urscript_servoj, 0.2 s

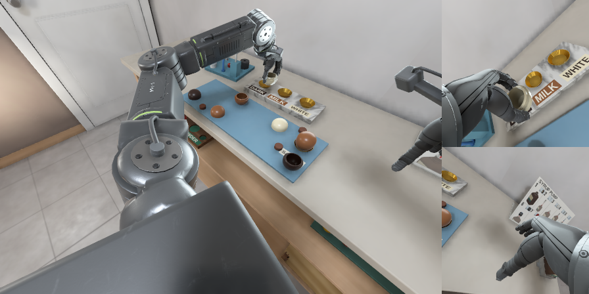R joints 138 5 -113 100 -83 67 -88, 468 74 206, 0 0 -100, 100 0 0, 81, tips 13 -10 103, 18 89 104, 3 90 105, -11 90 102, -24 88 86. L joints 78 78 -67 82 75 -66 19, 547 534 106, 0 -1 -100, -97 -26 0, 50, tips 13 -8 105, 20 -70 106, 5 -70 106, -8 -34 51, -18 -33 47. Torso joints 580. Base. Camera 89 70 445, 30 56 -77, 88 -47 0
servoj([2.4014, 0.0904, -1.9641, 1.7536, -1.4462, 1.1716, -1.5399]) # right
rq_move(0) # right
set_thumb([0.013, -0.010, 0.103]) # right
set_index([0.018, 0.089, 0.104]) # right
set_middle([0.003, 0.090, 0.105]) # right
set_ring([-0.011, 0.090, 0.102]) # right
set_little([-0.024, 0.088, 0.086]) # right
servoj([1.3599, 1.3635, -1.1656, 1.4263, 1.3004, -1.1442, 0.3371]) # left
rq_move(97) # left
set_thumb([0.013, -0.008, 0.105]) # left
set_index([0.020, -0.070, 0.106]) # left
set_middle([0.005, -0.070, 0.106]) # left
set_ring([-0.008, -0.034, 0.051]) # left
set_little([-0.018, -0.033, 0.047]) # left
set_torso([0.580])
set_base([0.000, 0.000, 0.0000])

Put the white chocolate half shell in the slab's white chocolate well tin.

servoj([2.4022, 0.0912, -1.9627, 1.7527, -1.4442, 1.1727, -1.5421]) # right
servoj([1.3980, 1.2058, -1.1756, 1.3390, 1.3234, -1.1383, 0.2196]) # left
rq_move(143) # left
set_thumb([0.013, -0.011, 0.105]) # left
set_middle([0.005, -0.068, 0.106]) # left
set_ring([-0.009, -0.034, 0.051]) # left
set_little([-0.017, -0.033, 0.047]) # left
set_base([0.000, 0.000, -0.0001])
